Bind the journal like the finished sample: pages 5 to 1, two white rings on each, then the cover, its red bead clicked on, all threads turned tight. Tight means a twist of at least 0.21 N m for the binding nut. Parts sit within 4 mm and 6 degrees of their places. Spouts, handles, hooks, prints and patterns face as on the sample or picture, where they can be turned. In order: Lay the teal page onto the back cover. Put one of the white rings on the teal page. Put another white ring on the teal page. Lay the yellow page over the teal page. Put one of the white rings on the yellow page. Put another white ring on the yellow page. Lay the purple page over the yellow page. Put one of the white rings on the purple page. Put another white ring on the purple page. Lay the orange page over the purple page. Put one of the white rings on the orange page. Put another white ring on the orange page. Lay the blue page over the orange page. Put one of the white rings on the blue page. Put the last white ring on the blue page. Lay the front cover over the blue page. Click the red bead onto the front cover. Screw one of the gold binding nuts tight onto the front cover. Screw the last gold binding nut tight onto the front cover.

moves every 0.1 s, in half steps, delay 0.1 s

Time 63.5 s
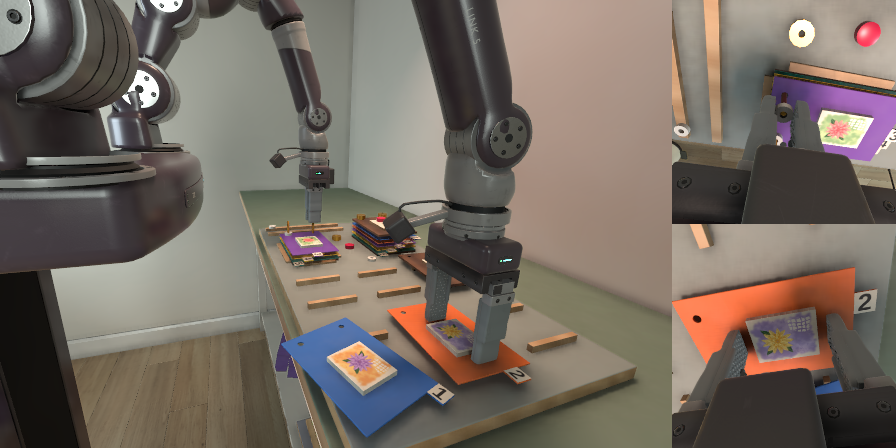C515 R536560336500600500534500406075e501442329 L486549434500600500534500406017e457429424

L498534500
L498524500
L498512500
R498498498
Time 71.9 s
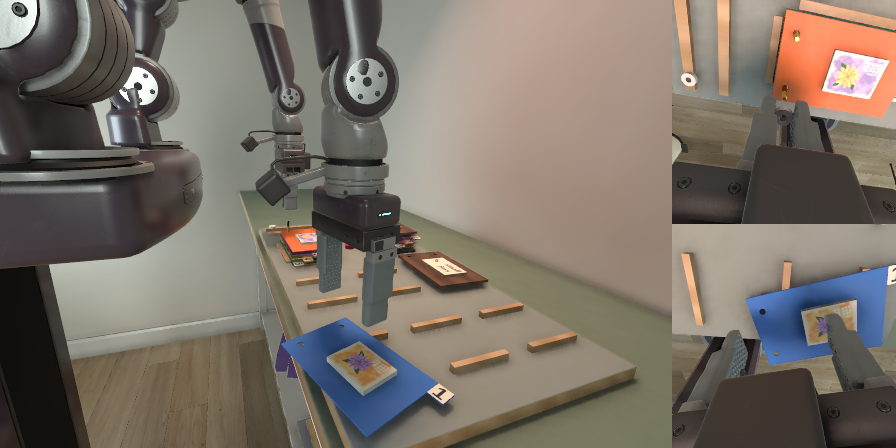C515 R504548332500600501558501419075e481425327 L473540429500600500534500406017e446419420

R509502453498496498500
R504500476
hold
hold
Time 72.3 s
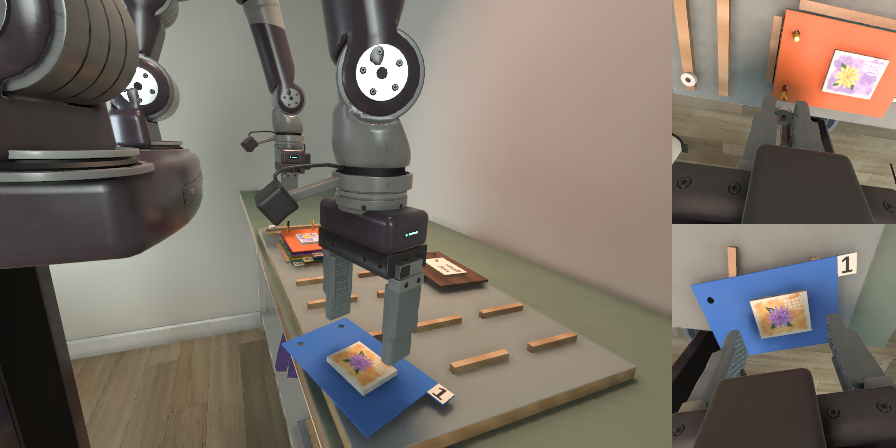C515 R506549321500600501561501421075e483426320 L473540429500600500534500406017e446420420

hold
hold
hold
R498498502
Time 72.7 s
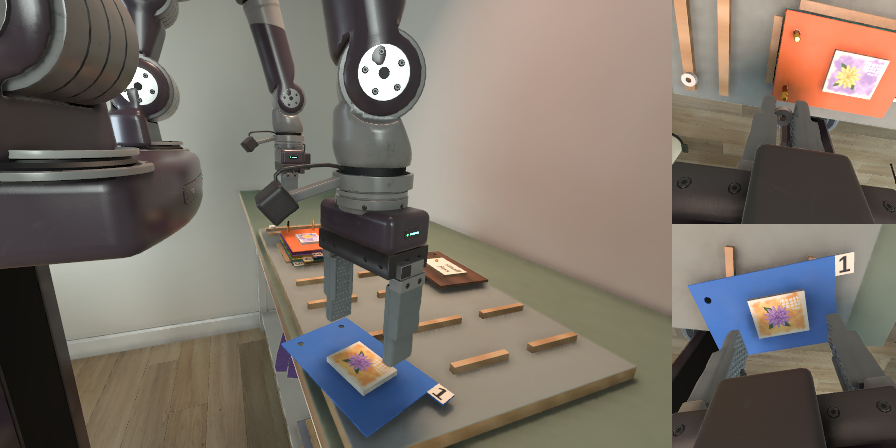C515 R506549321500600500561500421075e483426320 L473540429500600500534500406017e446420420

L498500500
hold
hold
L498498500
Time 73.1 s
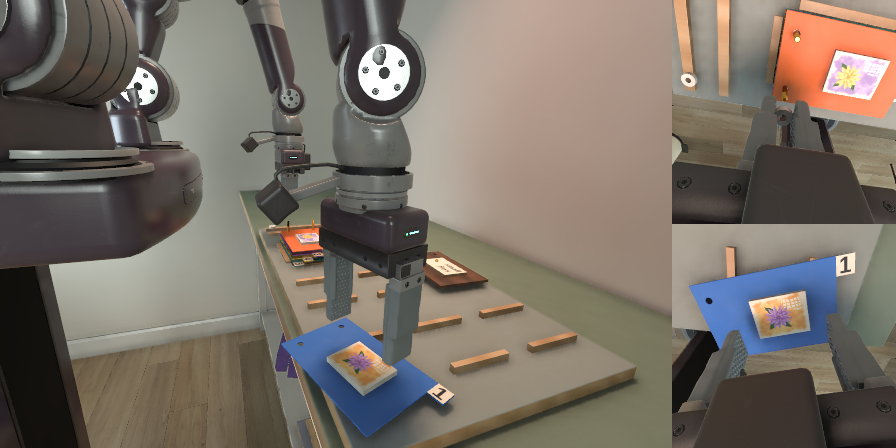C515 R506549321500600500561500421075e483426320 L473541430500600500534500406017e446420420

L498500500
L498510500
L498522498
L498528498
L498528498
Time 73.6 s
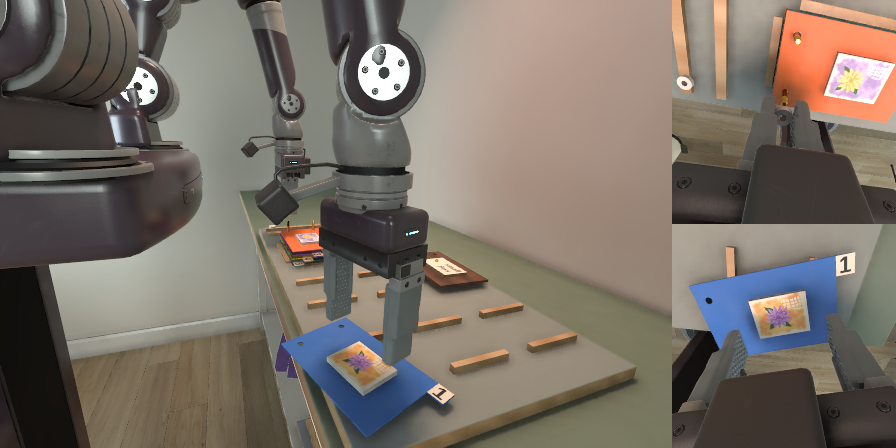C515 R506549321500600500561500421075e483426320 L472544429500600500534500406017e448421421

L498520498
L498516498
L498522500
L498530500
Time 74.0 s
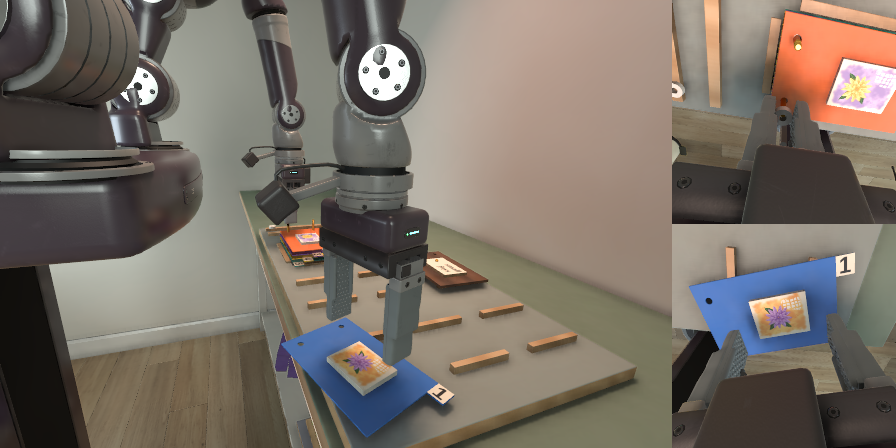C515 R506549321500600500561500421075e483426320 L473549429500600501534500406017e452425422

L498526500
L498520500500500500497
L498510500
L498502498
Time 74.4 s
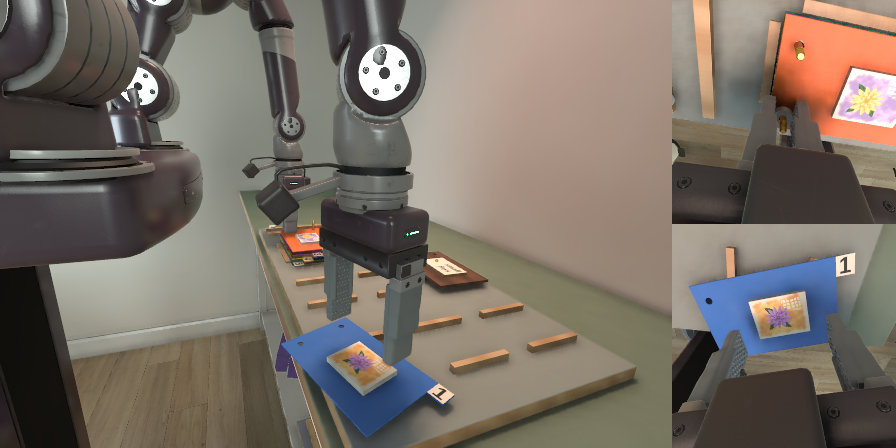C515 R506549321500600500561500421075e483426320 L473554429500600500534500406017e456429423

hold
hold
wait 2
L498498500500500500512
hold
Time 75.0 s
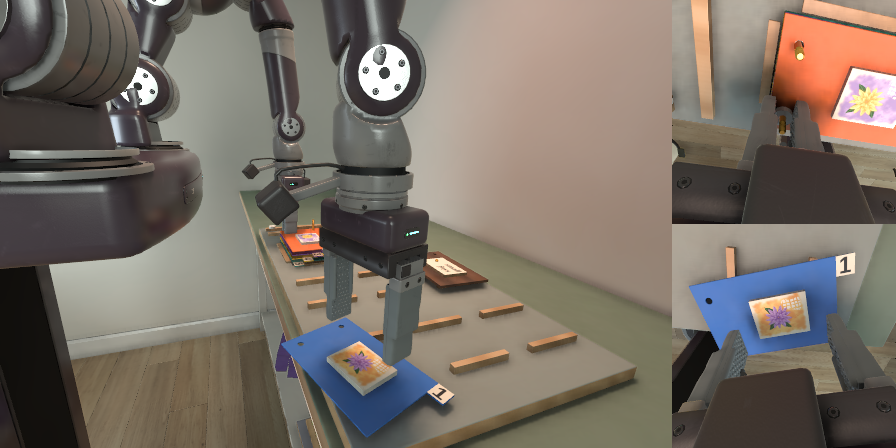C515 R506549321500600500561500421075e483426320 L472554429500600500534500406017e456430423

hold
hold
L498490500
L498474500
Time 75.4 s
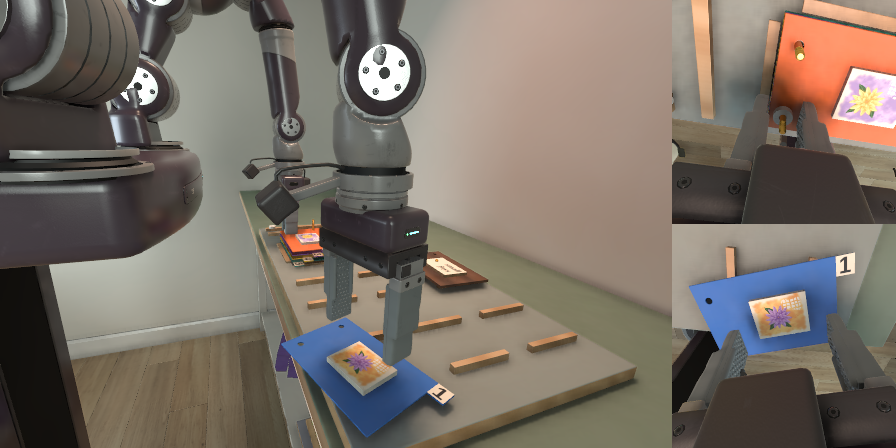C515 R506549321500600500561500421075e483426320 L472554429500600500534500406029e456430423

L496454504500500500503
L491436513
L479444532
L462472558
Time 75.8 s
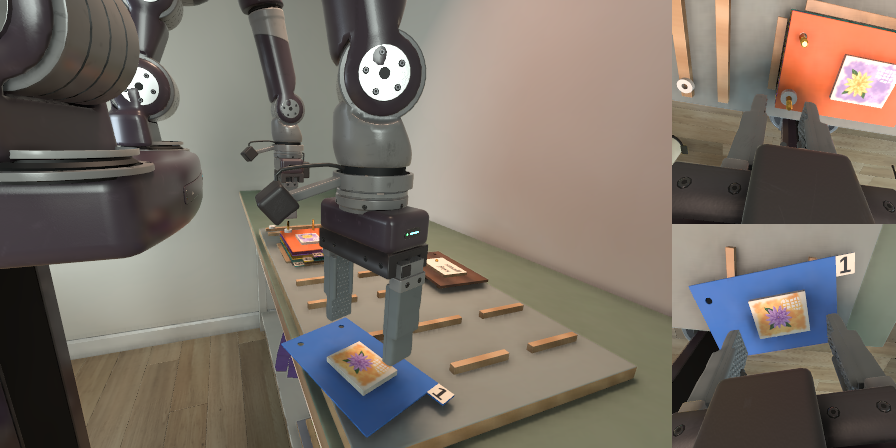C515 R506549321500600500561500421075e483426320 L471544431500600501534500406032e449423422

L450496579
L447506590500500500500
L450520583
L459536567
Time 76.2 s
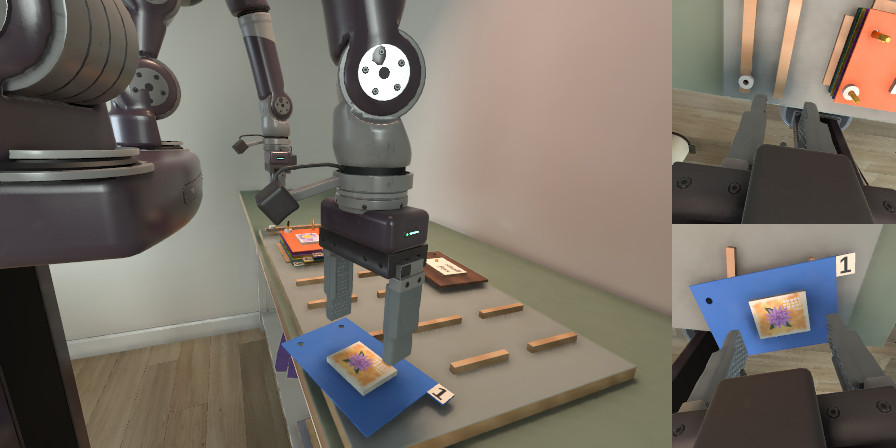C515 R506549321500600500561500421075e483426320 L462543448501600500534499406032e442421431

L472544541
L486542520
L492530505
L496514500
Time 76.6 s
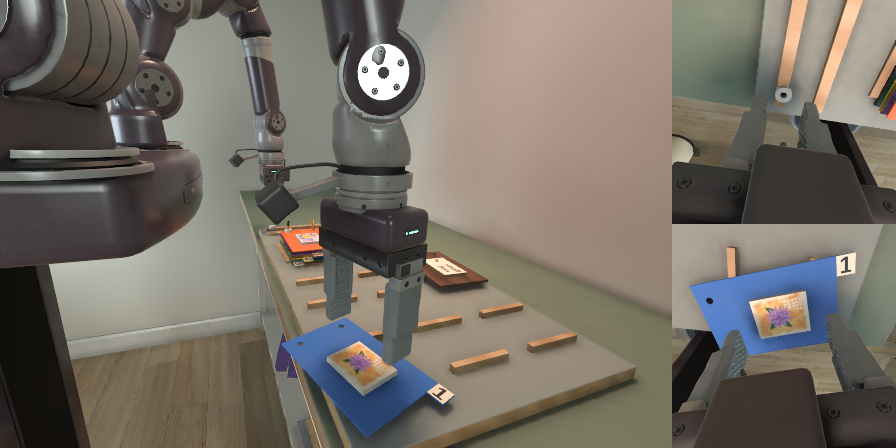C515 R506549321500600500561500421075e483426320 L457552456500600500534500406032e442427441

hold
hold
hold
L500508498
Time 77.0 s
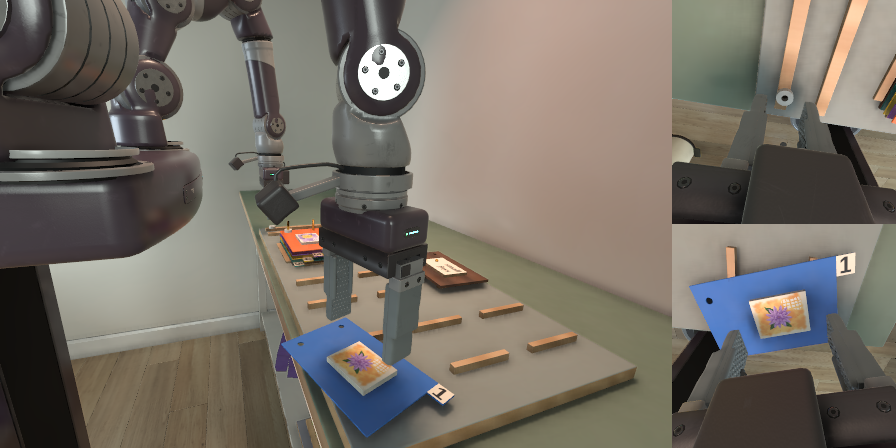C515 R506549321500600500561500421075e483426320 L457553456500600500534500406032e443429442

L500518498
L500524500
L500524500
L498522498
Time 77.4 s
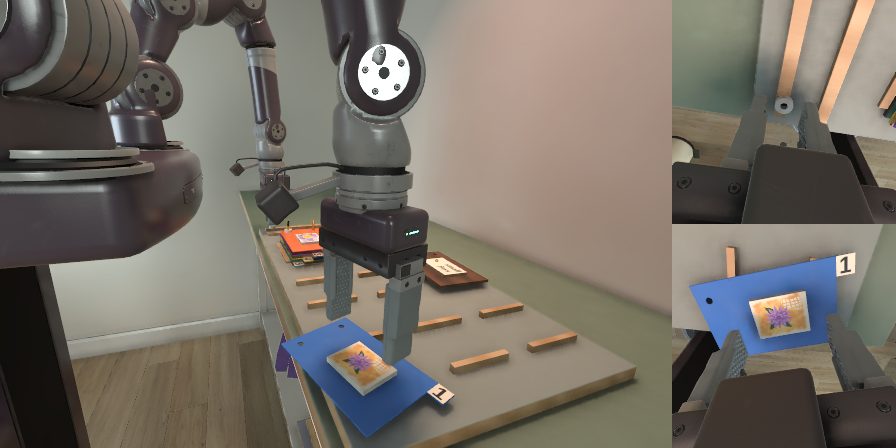C515 R506549321500600500561500421075e483426320 L457557456500600500534500406032e445431443

L498514500
L498506500
hold
hold
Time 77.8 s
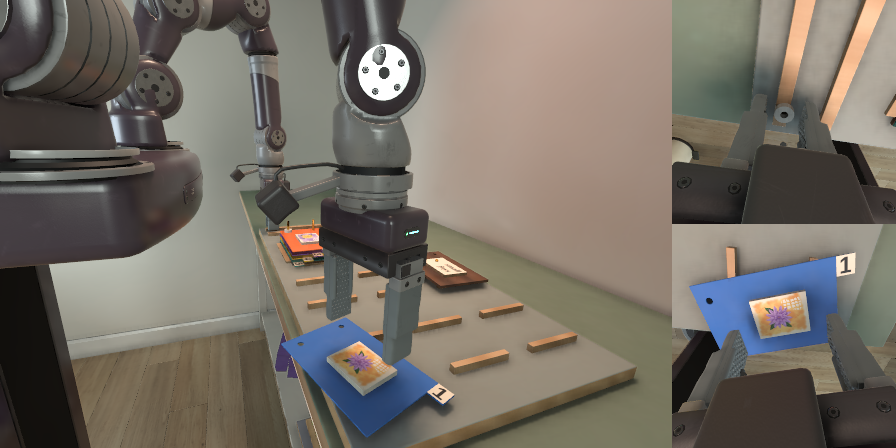C515 R506549321500600500561500421075e483426320 L457560456500600500534500406032e447435445

L500498498500500500483
hold
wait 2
L498496500
L498480500
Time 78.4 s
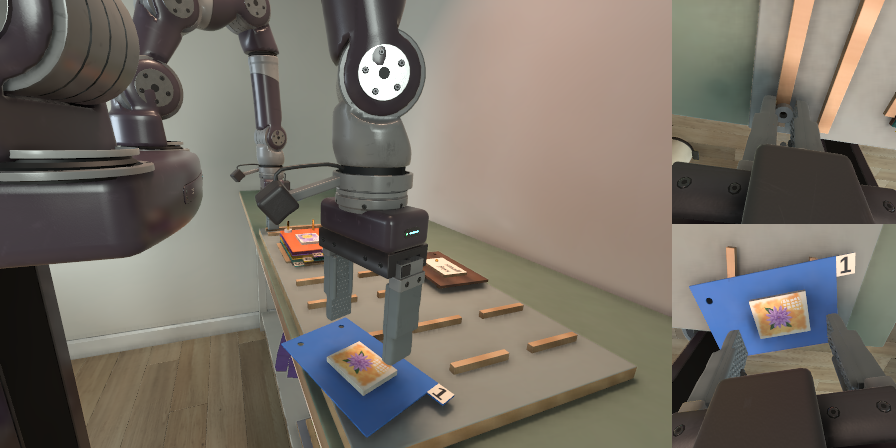C515 R506549321500600500561500421075e483426320 L457560456500600500534500406016e447435445

L498460498
L500432496
L505414493
L526424479
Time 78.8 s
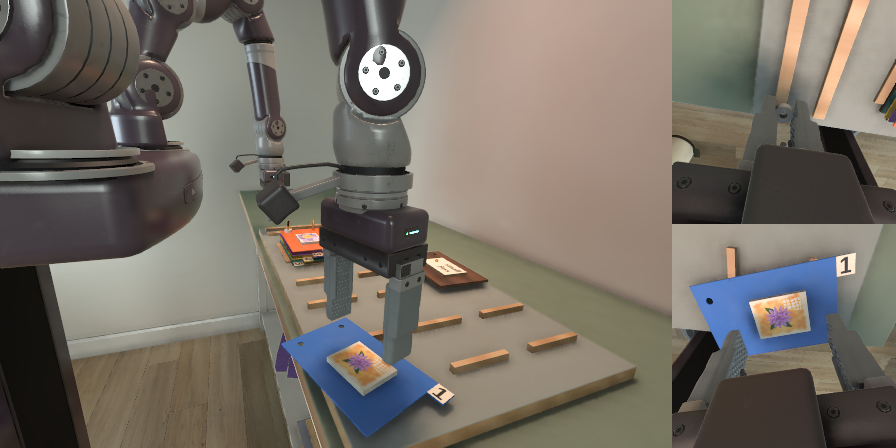C515 R506549321500600500561500421075e483426320 L457552455500600500534500406016e443428441

L548448463
L571474449
L584490439
L588498433
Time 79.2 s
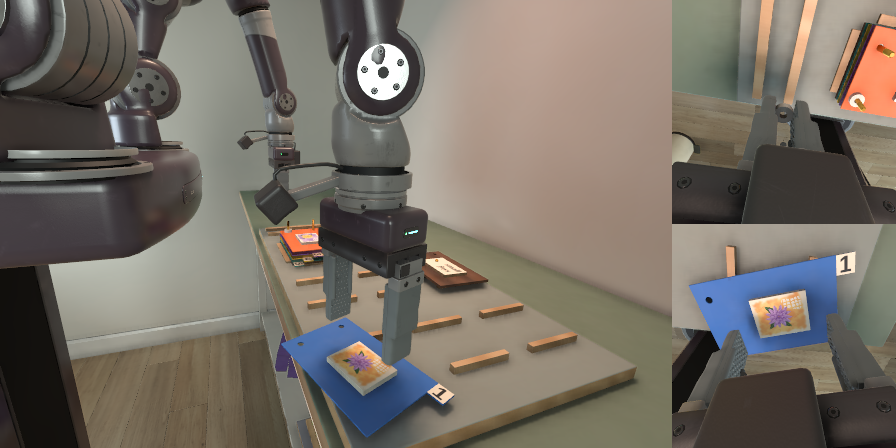C515 R506549321500600500561500421075e483426320 L467540448500600501534501406016e442420430

L584500437
L563504451
L537506470
L515504486
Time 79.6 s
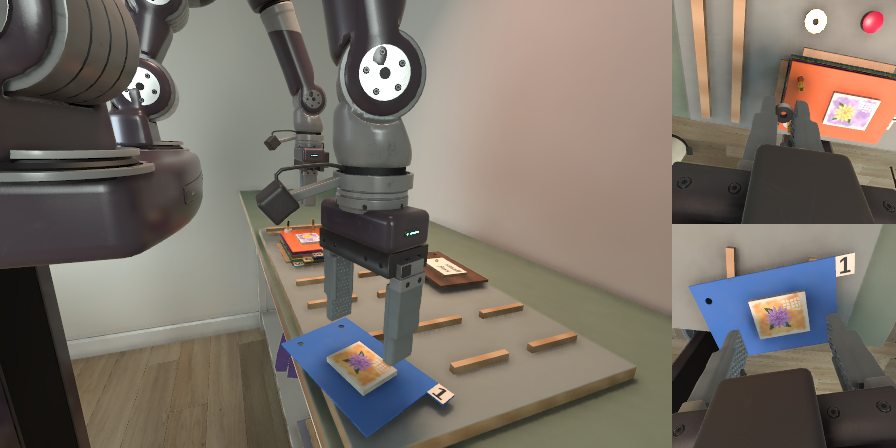C515 R506549321500600500561500421075e483426320 L484540436499600501534501406016e451423423

hold
L500500500
hold
R498502500 L500500498
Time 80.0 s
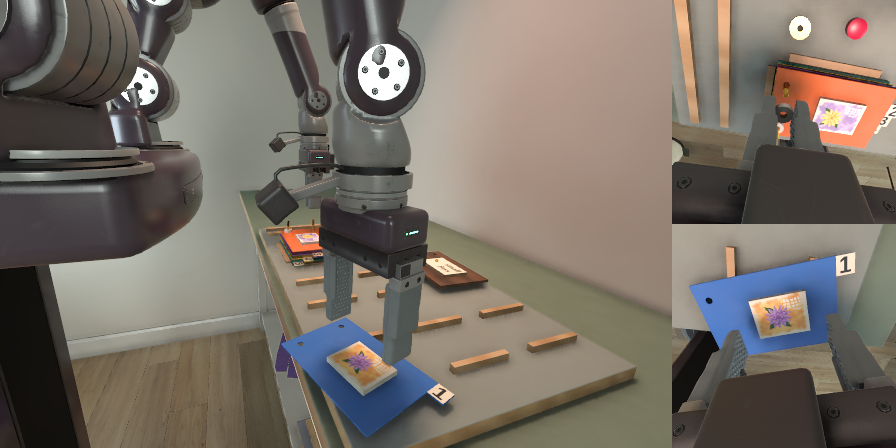C515 R506549321500600500561500421075e483426320 L486540434500600500534500406016e453423423

R498514500 L498510498
R498526502 L498522498
R496536504 L500528500
R496540504500498500500 L500528500
